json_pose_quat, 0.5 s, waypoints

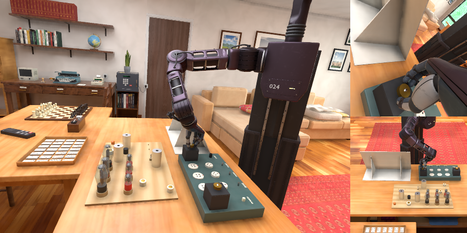R 277 -311 910, 1 0 -100, -96 28 -1, 29, tips 13 18 104, 20 59 105, 5 60 105, -8 33 55, -18 32 49. Base. Camera 1006 -31 1259, -85 -44 -28, -48 87 8
{"arm": {"position": [0.277, -0.311, 0.910], "rotation": [0.004, -0.601, 0.799, -0.001], "gripper": 0.029, "thumb": [0.013, 0.018, 0.104], "index": [0.020, 0.059, 0.105], "middle": [0.005, 0.060, 0.105], "ring": [-0.008, 0.033, 0.055], "little": [-0.018, 0.032, 0.049]}, "base": [0.000, 0.000, 0.000]}

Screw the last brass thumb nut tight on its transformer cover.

{"arm": {"position": [0.277, -0.311, 0.909], "rotation": [0.001, -0.859, 0.512, 0.000], "gripper": 0.019, "thumb": [0.013, 0.023, 0.104], "index": [0.020, 0.053, 0.105], "middle": [0.005, 0.056, 0.105], "little": [-0.018, 0.033, 0.050]}}
